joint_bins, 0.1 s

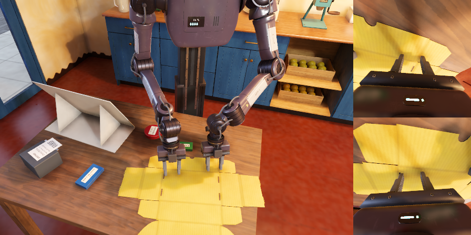R joints -10 7 -16 89 3 -63 15, 424 -161 17, 25 0 -97, -1 100 0, 45. L joints 21 17 -62 78 -30 -62 90, 421 22 17, 25 0 -97, -1 100 0, 45. Torso joints 893. Base. Camera 1071 -226 844, -77 10 -63, 12 99 1

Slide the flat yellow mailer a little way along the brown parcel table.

128 128 128 128 127 128 127 104 126 130 128 132 129 127 129 104 128 128 128 128
